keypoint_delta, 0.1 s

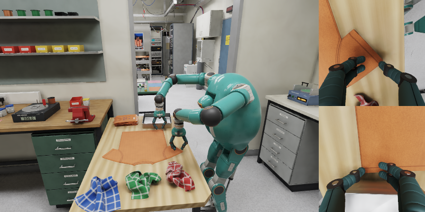R -9 628 1330, 0 100 0, -99 0 -10, 30, tips 0 -24 145, 12 23 147, -12 23 147. L 113 635 1032, 0 100 1, 99 0 -14, 30, tips 0 24 145, 12 -23 147, -12 -23 147. Base. Camera 668, -1 32 95, 100 2 0

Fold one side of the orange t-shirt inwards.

R500508500505500500495500500t500501500i500500500m500500500 L500507500505501499496501500t500500500i500500500m500500500
